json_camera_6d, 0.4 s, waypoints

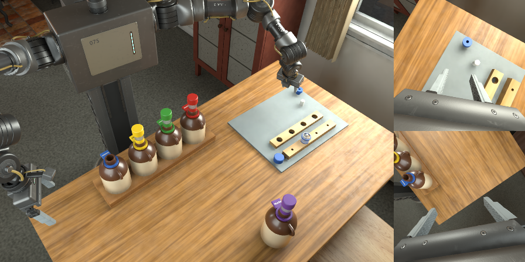R -406 197 943, 24 57 78, 28 73 -62, 110. L 441 -208 1621, 23 35 91, 80 46 -38, 51. Base. Camera 1234, 0 -65 -76
{"right": {"position": [-0.406, 0.197, 0.943], "rotation": [0.927, -0.374, -0.015, 0.284, 0.729, -0.623], "gripper": 0.110}, "left": {"position": [0.441, -0.208, 1.621], "rotation": [0.550, -0.818, 0.170, 0.802, 0.459, -0.382], "gripper": 0.051}, "base": [0.000, 0.000, 0.000]}

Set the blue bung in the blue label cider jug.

{"right": {"position": [-0.406, 0.197, 0.942], "rotation": [0.927, -0.374, -0.015, 0.284, 0.729, -0.623], "gripper": 0.110}, "left": {"position": [0.526, -0.238, 1.728], "rotation": [0.566, -0.809, 0.158, 0.785, 0.471, -0.403], "gripper": 0.051}, "base": [0.000, 0.000, 0.000]}
